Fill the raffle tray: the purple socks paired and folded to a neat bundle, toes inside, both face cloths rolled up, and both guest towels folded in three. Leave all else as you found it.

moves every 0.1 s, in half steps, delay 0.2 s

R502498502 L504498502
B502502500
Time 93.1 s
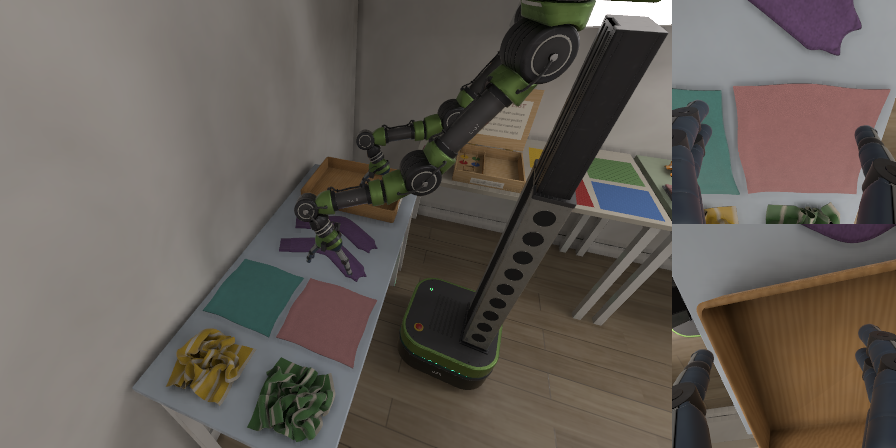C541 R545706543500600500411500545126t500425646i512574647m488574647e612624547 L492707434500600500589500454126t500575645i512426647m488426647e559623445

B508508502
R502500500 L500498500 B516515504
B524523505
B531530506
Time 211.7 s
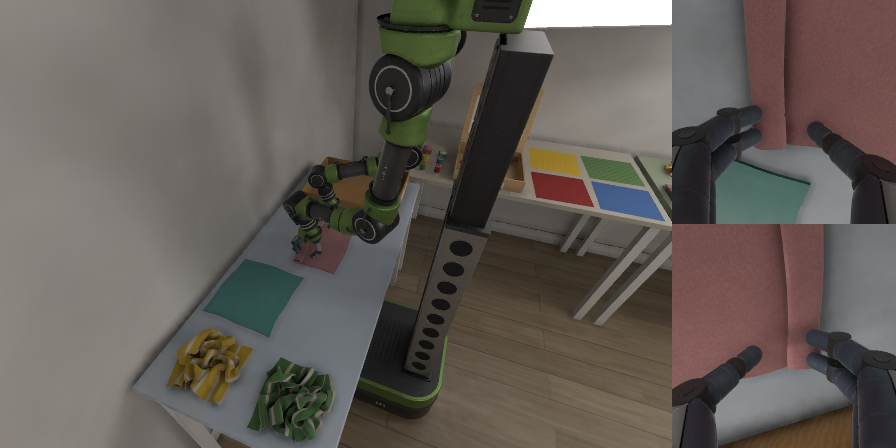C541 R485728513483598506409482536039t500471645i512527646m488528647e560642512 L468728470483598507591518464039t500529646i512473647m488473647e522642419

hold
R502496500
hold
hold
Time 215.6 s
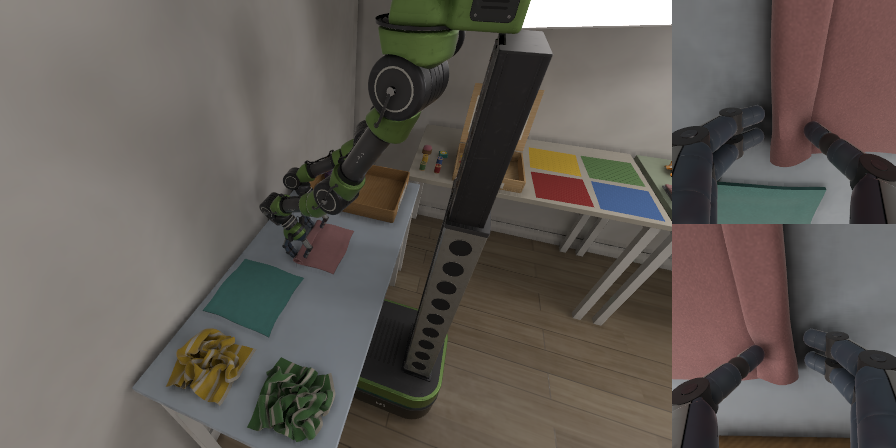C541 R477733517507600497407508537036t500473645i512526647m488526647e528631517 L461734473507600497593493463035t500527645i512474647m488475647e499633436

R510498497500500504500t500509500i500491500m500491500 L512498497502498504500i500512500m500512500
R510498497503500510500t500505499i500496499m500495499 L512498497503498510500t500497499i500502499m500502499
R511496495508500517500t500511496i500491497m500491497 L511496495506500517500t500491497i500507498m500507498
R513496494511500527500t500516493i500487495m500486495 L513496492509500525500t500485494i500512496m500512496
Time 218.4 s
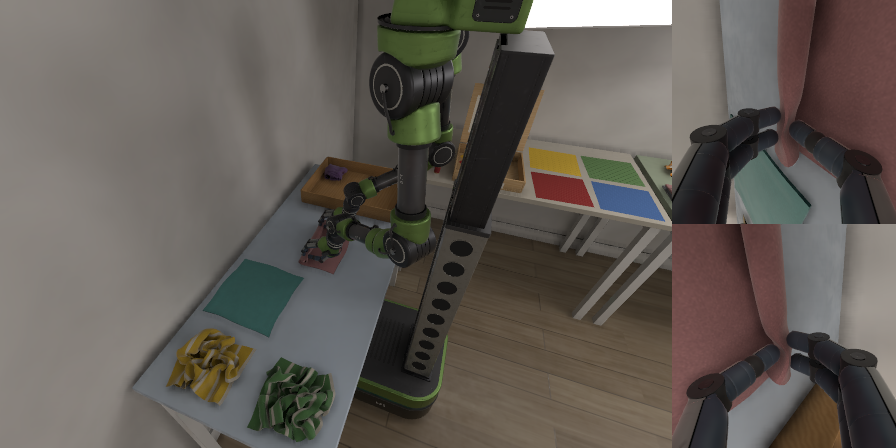C541 R486730513428563529442422523007t500488645i512511646m488512646e591642515 L471730469428563529558578477008t500513645i512488646m488488646e544642394

R511496495486498463500t500495501i500505501 L509494495486500463500t500504500
R509498495485500459500 L512498497485500459500
R511500495485500457500i500502500 L512500497483500458500
R510502497483500458500 L510502497483500458500
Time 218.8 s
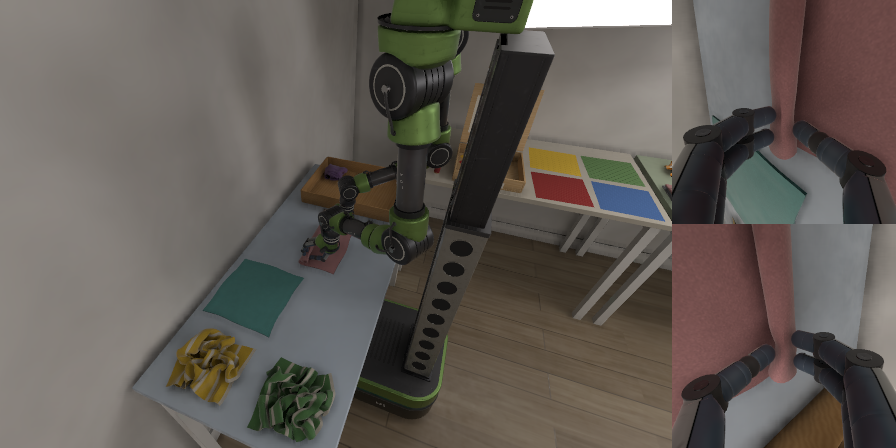C541 R488730512442578523427438529017t500482645i512516647m488516646e587643513 L473730468442578523573562471016t500517645i512484646m488483646e542642398

R508502497483500456500 L508502499483500456500
R506502497483500456500 L506504499483500456500
R504502498483500456500 L504502500483500456500
R502504498483500460500 L502504500483500460500
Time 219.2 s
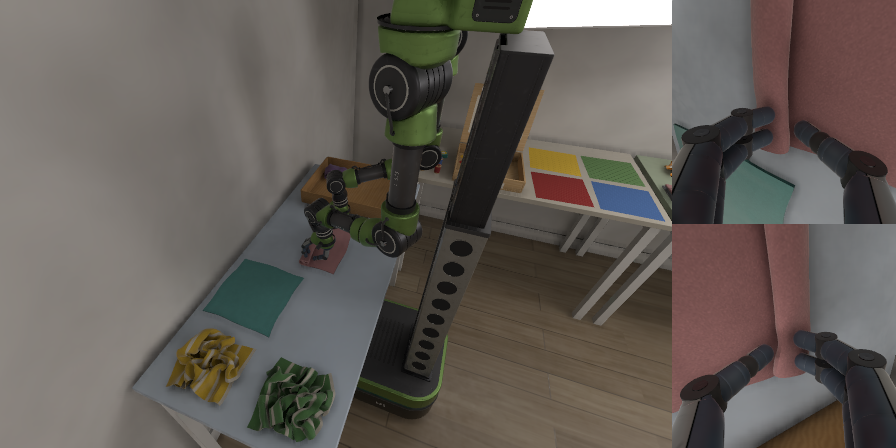C541 R490731512464592514414461534018t500482646i512517647m488517646e576643512 L474731468464592514586539466017t500518645i512483646m488483647e536643407

R500504500486500463500 L500502498486498463500
R502502500491500473500 L502502500489500473500
Rm500501501
Ri500499500 L504500500497500494500
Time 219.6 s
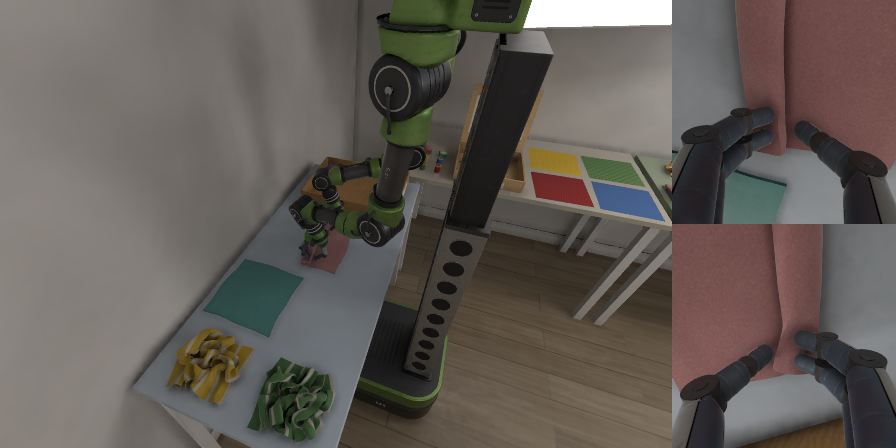C541 R490732511484599506408483536018t500482646i512517646m488516646e564643512 L475732467485599506592516464018t500518645i512483646m488483647e527643415

L504500498
Rm500502501 Lm500501500
hold
Rt500499500m500502500 Lt500501500i500499500m500501500
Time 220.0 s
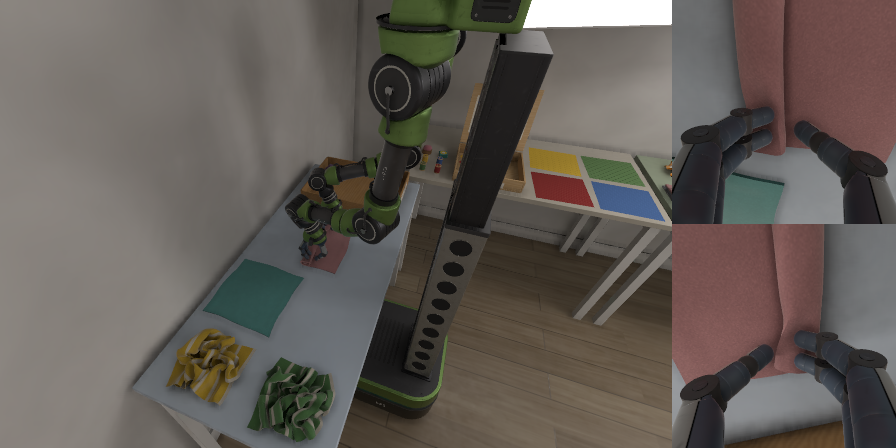C541 R491731511487599505408486536018t500482646i512517647m488517647e562643512 L475731467487599505592514464018t500518645i512483646m488482647e526643416

R498494500498500496500t500491500i500509500m500511500 L498492500498500496500t500510500i500490500m500491500
R492482501495500489500t500490500i500512500m500514500 L494480503495500491500i500488500m500488500
R488476503494502487500i500512500m500514500 L489476505495500489500i500488500m500488500
R484480504i500507500m500510500 L485480506i500496500m500495500
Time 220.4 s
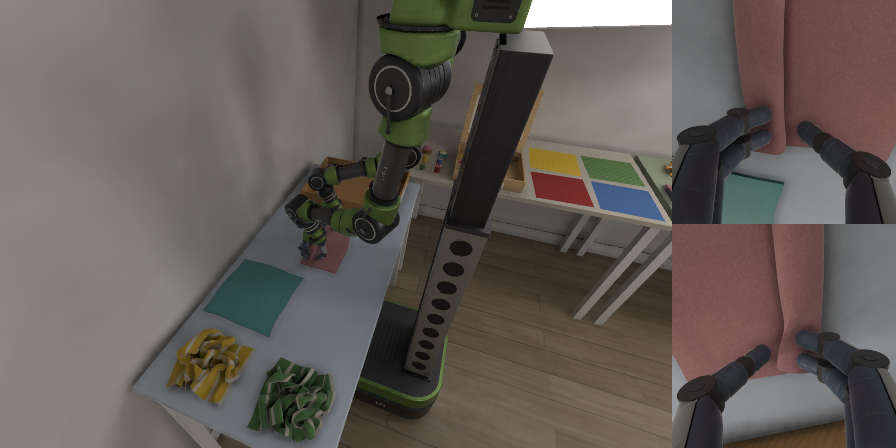C541 R491731511489599504408489536032t500475646i512524647m488524647e561642512 L475730467489599504592511463031t500525646i512476646m488476647e525643417

R485490506499500494500i500501500m500501500 L485488506497500494500i500501500m500500499
R485494506500500496500i500498500m500496500 L487492506m500502500
R485494506i500497500m500495500 L487494506
R485494506 L485496506500500498500
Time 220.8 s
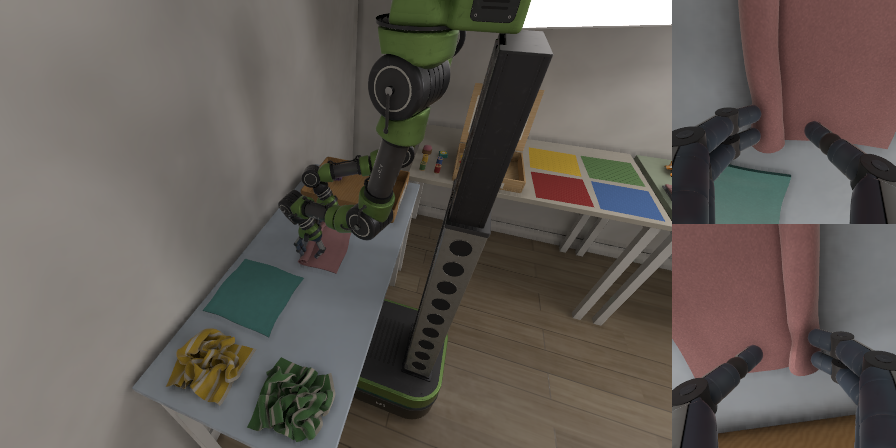C541 R488728512494600502407494537041t500472646i512529647m488530647e556642513 L472728468494600502593507463038t500528646i512472646m488472646e521642420

R487500506498500496500 L487500506500500496500
R491508505497500492500 L490508503497500490500
R494512503495500489500 L494514503495500489500
R496516500494500487500 L496516502494500487500
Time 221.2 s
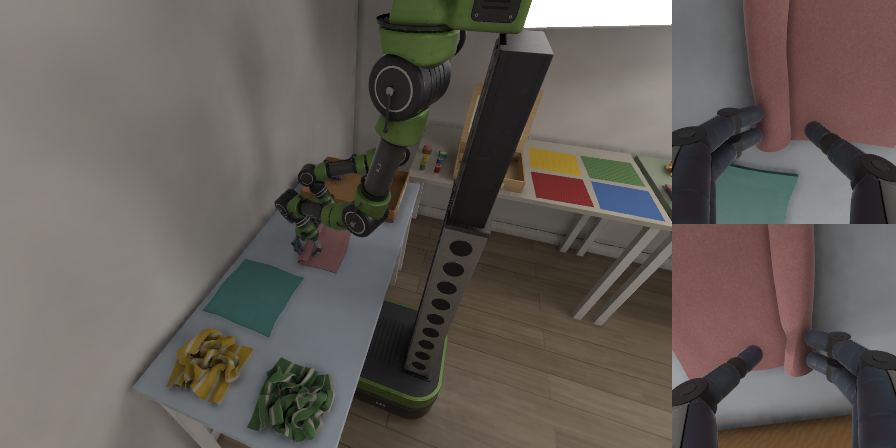C541 R485728513497600501407496537038t500472646i512527647m488527647e551640513 L470728469496600501593504463037t500528646i512473646m488473647e517641423

R498516500494500487500 L498516500494500487500
R500516500497500488500 L500514500497500488500
R500516500497500490500 L500514500497500490500
R502516500497500490500 L500516500497500492500
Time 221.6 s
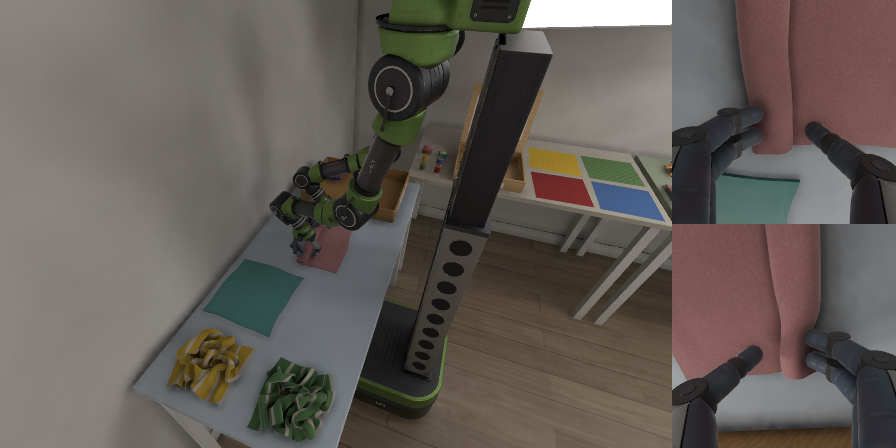C541 R484731514504600498407505537038t500472646i512527646m488527647e543638514 L469731470504600498593495463037t500528646i512473646m488473647e511639428

R502512500 L502514500497500494500
R502506500498500496500
hold
hold
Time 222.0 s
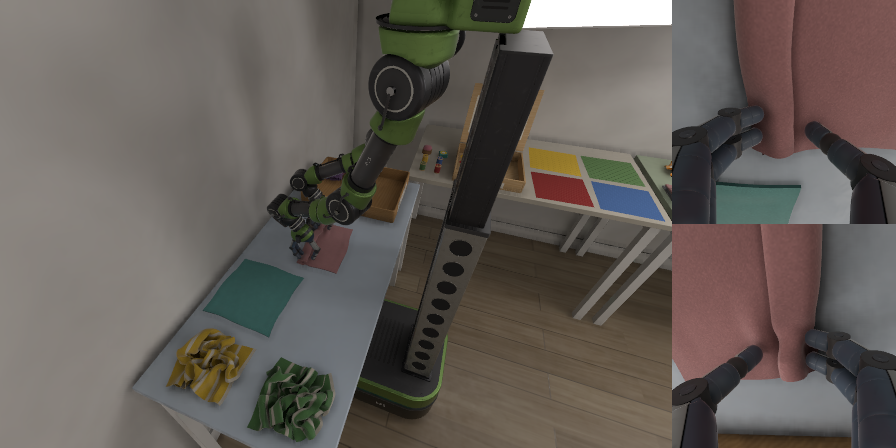C541 R484733514508600497408509537038t500472646i512527646m488527646e538636515 L469733470508600497593492463037t500528646i512474646m488473646e507637430

Li500499501
hold
R502502500500500500500 L504502498
R500494500503500506500 L502494500502500504500i500498501
R496482502505500511500 L500484500503500510500
R496472502508500515500i500501501 L496474500505500511500i500498501
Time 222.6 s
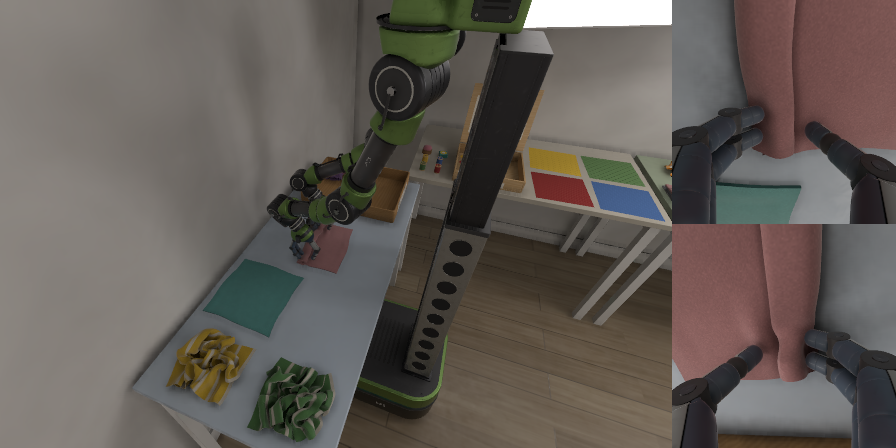C541 R484733514508600496408509537038t500472646i512526646m488526646e539636515 L469733470507600497593492463036t500528646i512474646m488473646e508638430

R494464503506500513500 L494466503505500511500
R494462503506500513500 L494464503506500513500i500501500
R492466503505500511500 L494466503506500513500i500501500
R496478502i500499499 L496478500
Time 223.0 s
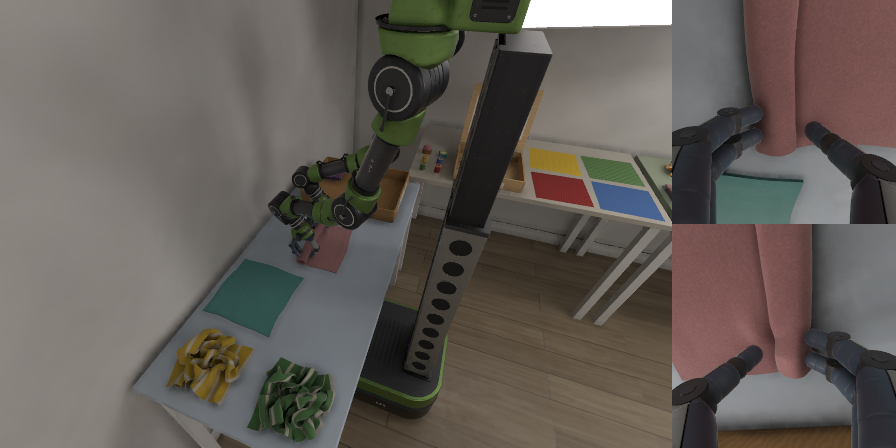C541 R483729514500600500407500537038t500472646i512527647m488527647e547639514 L468729470501600500593499463038t500528646i512472647m488473647e513640426

L498488500
hold
hold
hold
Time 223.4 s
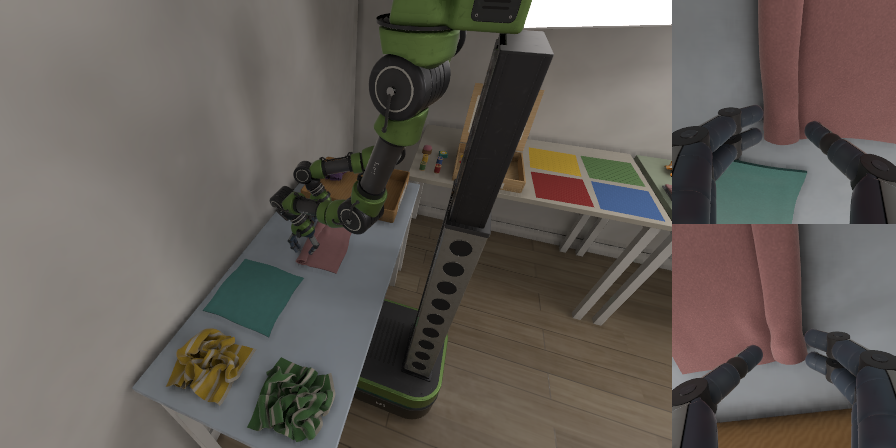C541 R482725515496600502407496537038t500472646i512526646m488527647e549640514 L467725471496600502593504463037t500528646i512473647m488473647e516641424

R500498498500500502500t500501500m500499500 L502498500500500502500t500499500i500502500m500501500
R496494500503500508500t500505500i500496500m500495500 L498494502503500508500t500495500i500506500m500505500
R492488501504500514500 L493488505504500514500
R486482504509500523500t500505500i500496500m500495500 L487482508509500523500t500495500i500506500m500505500
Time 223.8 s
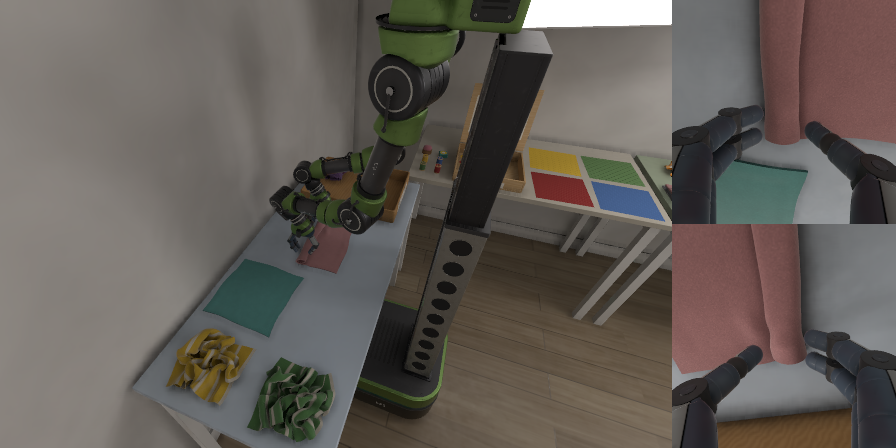C541 R482725515496600502407495537037t500472646i512526646m488526647e550640514 L467725471496600502593505463036t500527646i512474647m488474647e516641424

R480476504512498531500t500505500i500496500m500495500 L481478510511500529500t500495500i500506500m500505500
R477476507514498535500t500505500i500496500m500495500 L479476512514500535500t500495500i500506500m500505500
R477478507514500537500t500505500i500496500m500495500 L479478512514500537500t500495500i500506500m500505500
R479484506514500539500t500505500i500496500m500495500 L479484512514500539500t500495500i500506499m500505500
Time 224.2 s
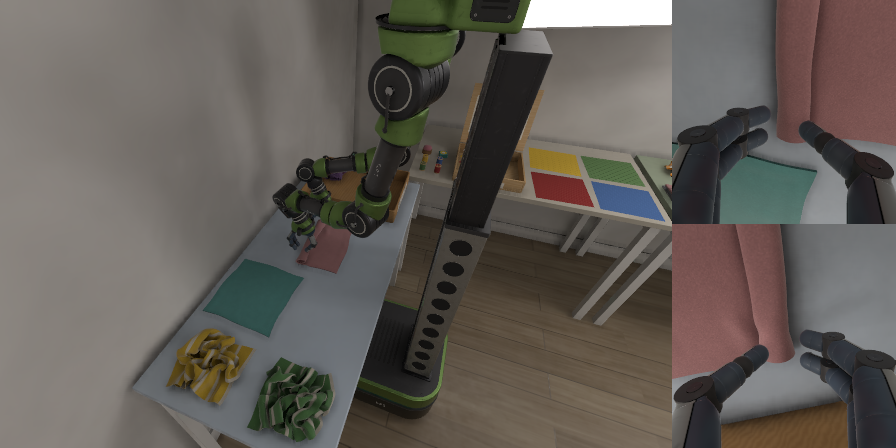C541 R479722516482598507409481536025t500479646i512521646m488520647e557642513 L464722472482598507591519464022t500520646i512482647m488480647e522642420

R481490508514500539500t500505500i500496500m500495500 L479490510514500539500t500495500i500506499m500505500
R481496508514500539500t500505500i500496500m500495500 L481496508514500539500t500495500i500506500m500505500
R481498508514500539500t500505500i500496500m500495500 L481500508514500537500t500495500i500505500m500505500
R481500506514500539500t500505500i500496500m500495500 L481500508514500537500t500495500i500505500m500505500
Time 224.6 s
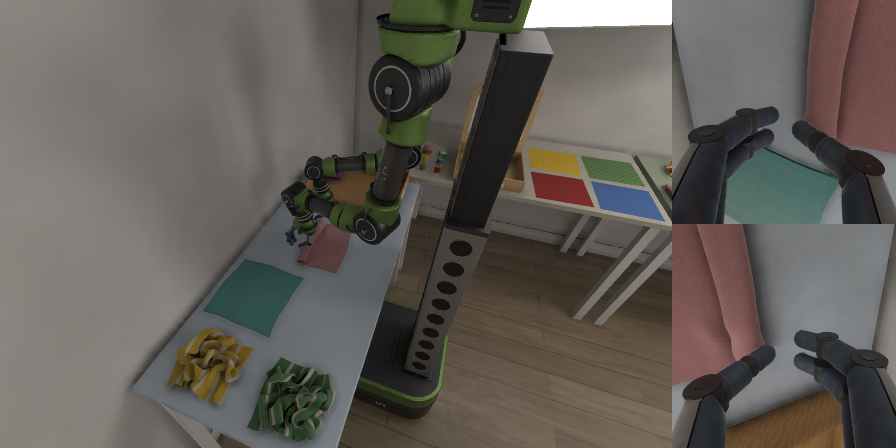C541 R474720517461591515415459533013t500485646i512517646m488514647e566643512 L459720475461591515585541467010t500514646i512488646m488486647e528643414

R481502506514500539500t500505500i500496500m500495500 L481502506514500539500t500495500i500505500m500505500
R483504506514500537500t500505500i500496500m500495500 L483504506514500539500t500495500m500505500
R485506506514500537500t500505500i500496500m500495500 L485504506514500539500t500498500i500501500m500503500
R487506506514500539500t500503500i500496500 L488506503516500538500t500495498i500504498m500504498
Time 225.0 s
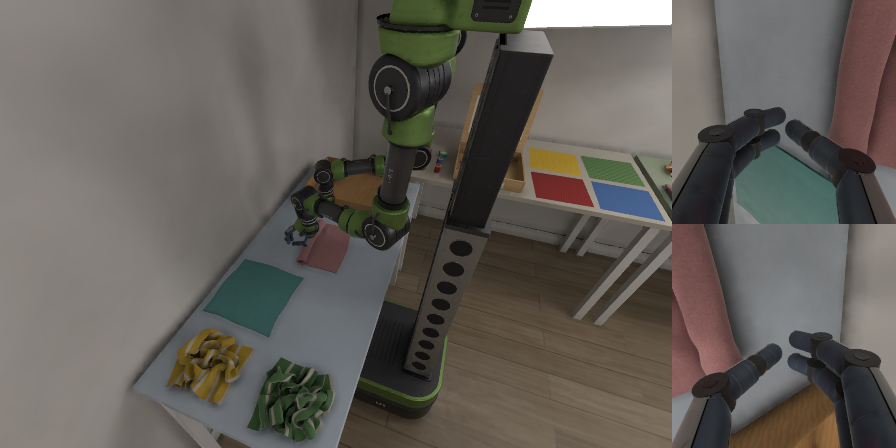C541 R470720519443579523427438529002t500491646i512512646m488509647e574643512 L455720476443579522573561471000t500508646i512494647m488491647e534643409

R492508503514500537500i500496500 L492508503514500537500t500490495i500509496m500508496
R496508502512500531500i500496500 L496510502514502531500t500486493i500512495m500511495
R500512500509500525500t500502499i500499500m500497499 L500512500511502525500t500489494i500510495m500509496
R500520500506498517500t500506497i500497499m500494498 L502520500t500496498i500504498m500503499
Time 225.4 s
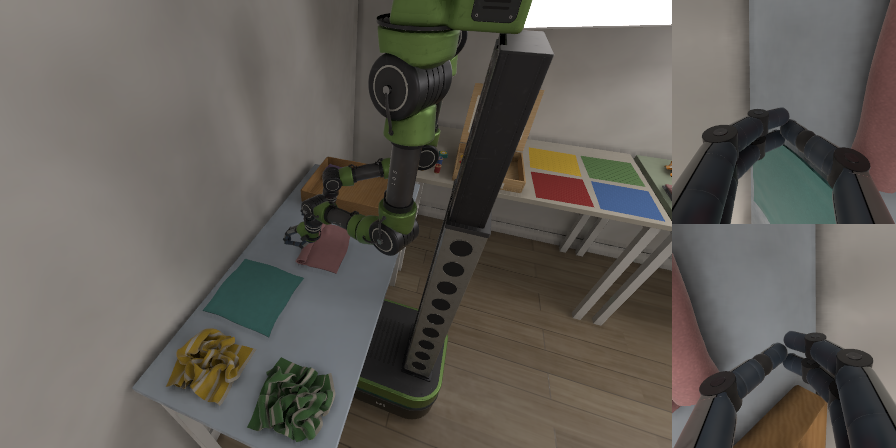C541 R467721520428563529442422523000t500494646i512507646m488505647e579643512 L452721477427562528558578477000t500504644i512497646m488496645e537643405

R502528498503498512500t500510495i500495497m500492496 L502528500503500510500t500500501i500501500m500499501
R504528500t500510495i500494497m500492496 L502528500503500506500t500501500i500501500
R504524500500500504500t500504498i500498499m500496498 L502524500
R504516500t500501499i500501500m500498499 L502514500t500499499
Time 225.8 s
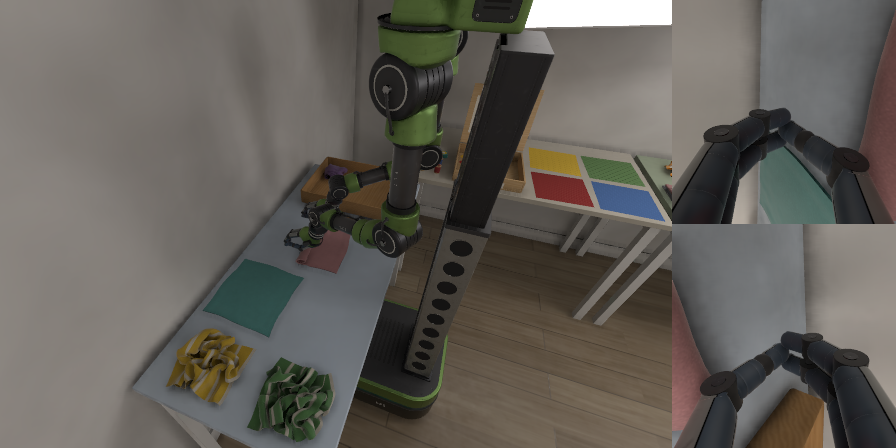C541 R467724520421554531450416520000t500497644i512505646m488503646e580643512 L452724478422554531551584480000t500505645i512497646m488496646e538643404

Rt500502500 L502506498500500502500
Rt500508497i500496498m500493497 L504502498t500498500i500502499
Rt500513493i500491496m500489495 Lt500493497i500506497m500505498
Rt500514492i500490495m500487494 Lt500487494i500511495m500509496
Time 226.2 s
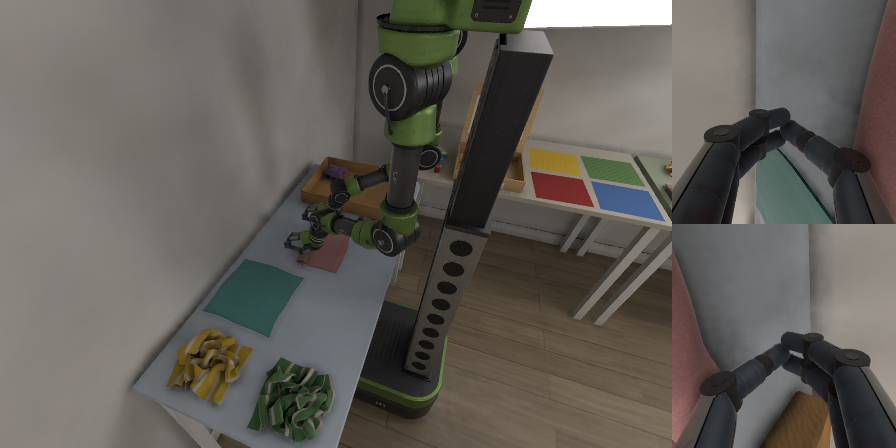C541 R467727520421553531451415520000t500497645i512506646m488504646e579643512 L452727478421553531549585480000t500505644i512497646m488495646e537643405

Ri500491496 Lt500486493i500512495m500510495
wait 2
R506498497 L506498497i500511494m500509495
R511498495 L512498497
R519498492 L519500492m500509496
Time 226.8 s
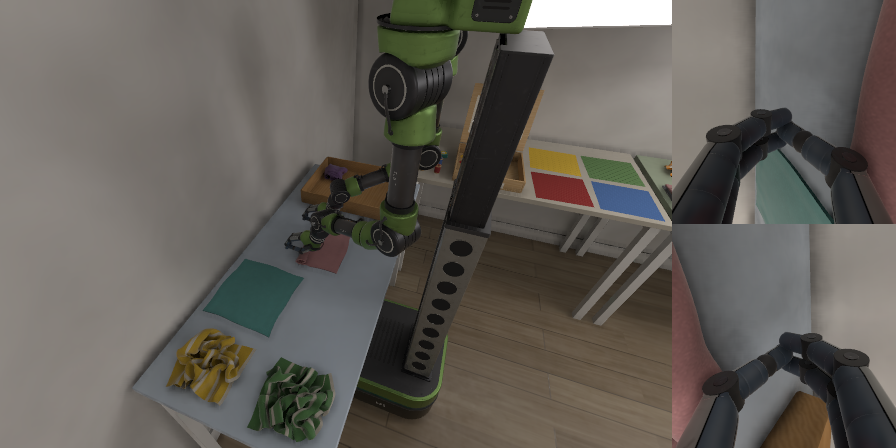C541 R467727520421553531451415520000t500499643i512505645m488503646e579643512 L452727477421553531549585480000t500502644i512498646m488497645e537643405

R525500491 L523498491
R527500489502500500500 L527498489
R527498489 L529498489
R529498489 L529500489
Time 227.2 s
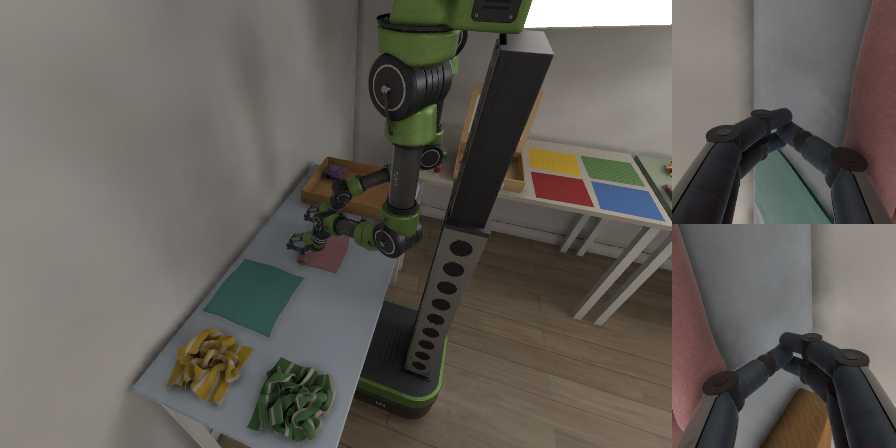C541 R470727519421553531451415520000t500499643i512505645m488503646e582643512 L455727476421553531549585480000t500502644i512498646m488497645e539643402

R529500489 L529500491
R529500489 L529500489
R529500489 L529500489
R529500489 L529498489
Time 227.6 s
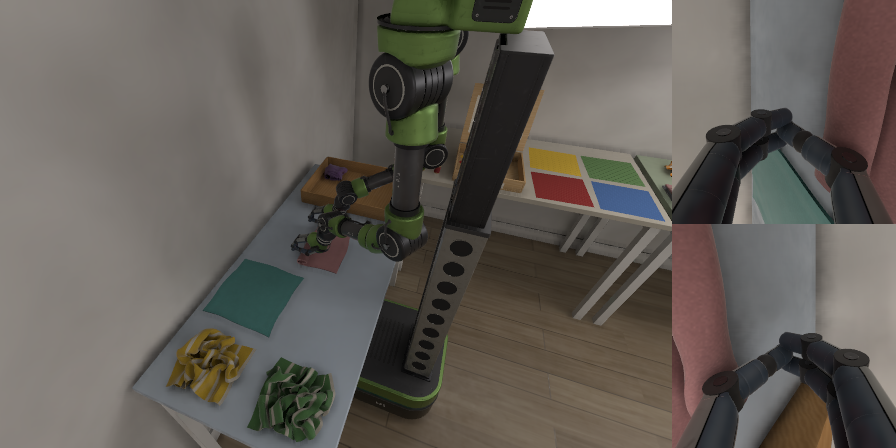C541 R474727517421553531451415519000t500499643i512505645m488503646e586643513 L460727475421553531549585480000t500502644i512498646m488497645e541643399

R527500489 L529498489
R523498491 L523498491t500493497i500506497m500505498
R519498494 L519500494t500498499i500501499m500501499
R511498495500502500500 Lt500502500i500499500m500498500
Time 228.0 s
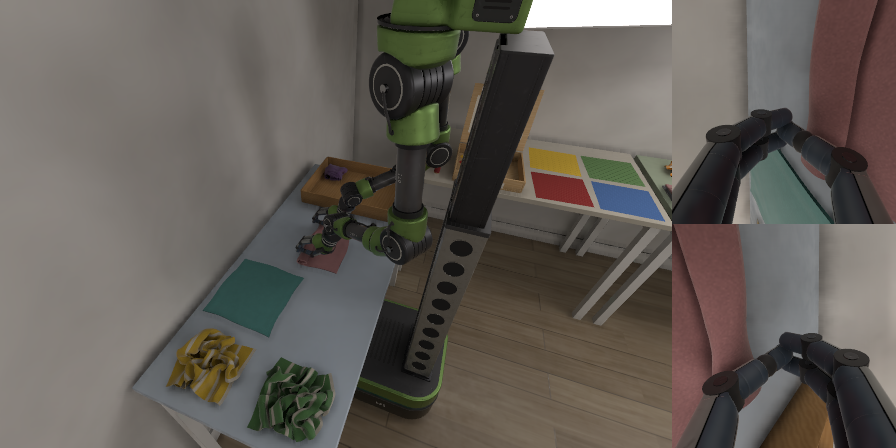C541 R479727515421553531451415519000t500499643i512505645m488503646e590642514 L465727473421553531549585480000t500502644i512498646m488497645e543642395

R508500497 Lm500499500
hold
R502500500 Lt500499500
Lt500499500m500501500
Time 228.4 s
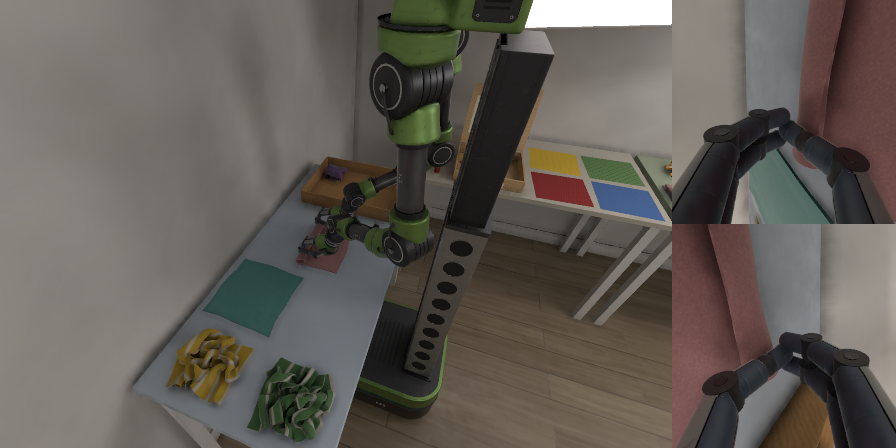C541 R481727514421553532451415520000t500499643i512505645m488503646e591642515 L466727472421553531549585480000t500504644i512497646m488495646e543642394

hold
Rt500505497i500496499m500494497
Rt500498501i500502501m500499500
hold
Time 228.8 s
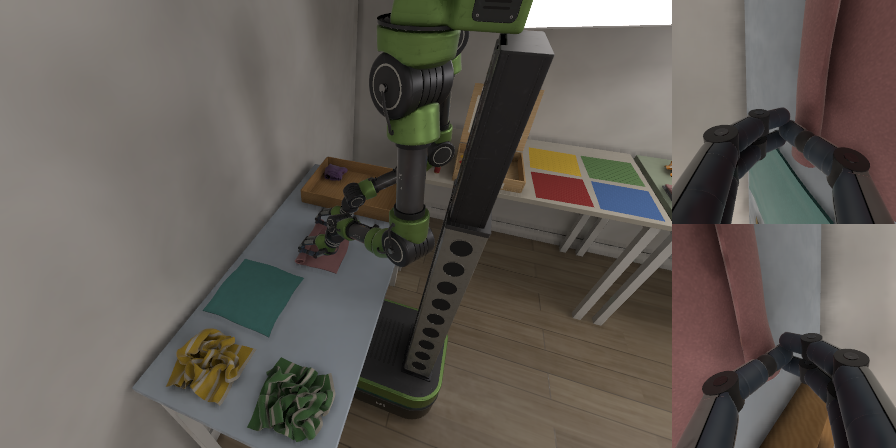C541 R481727514421553532451415520000t500499644i512505645m488503646e591642515 L466727472421553531549585480000t500504644i512496646m488496646e543642394

Rm500499499
R500498500t500500499m500499499 L500498500
R496494502500498498500 L496492500500500498500
R489490505498498496500 L488486503500500496500
R475486509i500499500 L473482509499500494500
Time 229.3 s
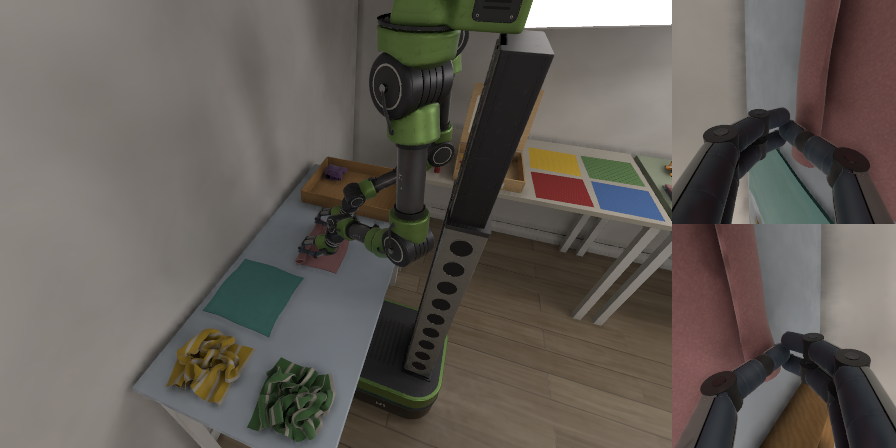C541 R481727514421553532451415520000t500496644i512506646m488504646e591642515 L466727472421553531549585480000t500504644i512496646m488496646e543642394

R461488514497500494500 L458484517499500494500m500501500
R440492523 L438490523
R429500528 L429498528
R438504525 L438504523
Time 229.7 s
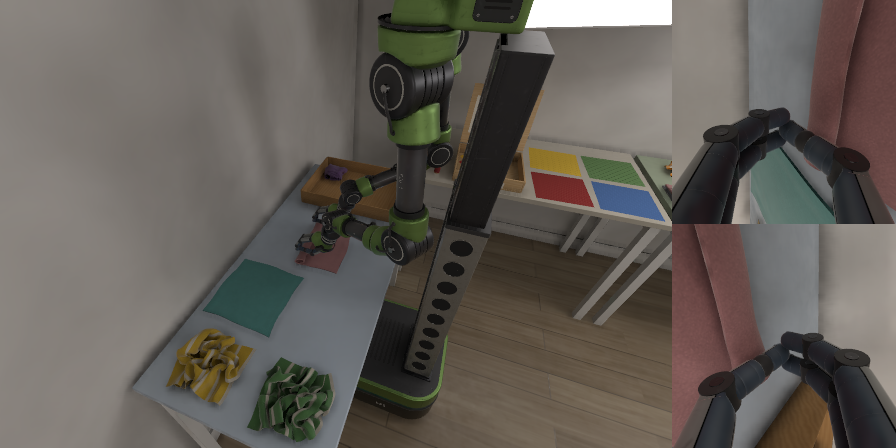C541 R476725516423555530448417520000t500496644i512506646m488504646e586643513 L461725474423555531552583480000t500504644i512496646m488496646e541643399

R458508517 L458508517
R481514508 L481514508
R494518503t500502500m500498500 L494518503
R502520500t500507497i500496498m500494497 L502522498
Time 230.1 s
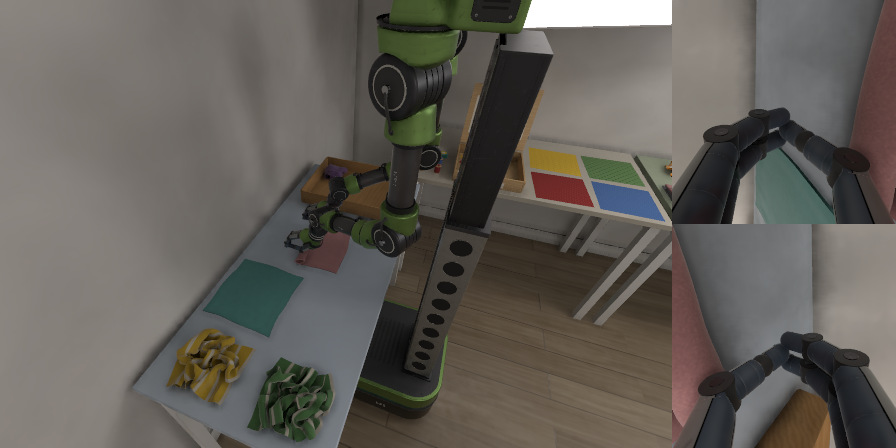C541 R466726520423556530448417521000t500496644i512506646m488504646e578643512 L451726478423556531552583480000t500504644i512496646m488496646e537643406

R502518498t500513494i500492496m500490495 L502518500t500497499i500504499m500503499
Rt500514493i500490495m500488494 L502512500t500491495i500508496m500507496
Ri500491496 L502506500t500487493i500512494m500511495
Lm500510495
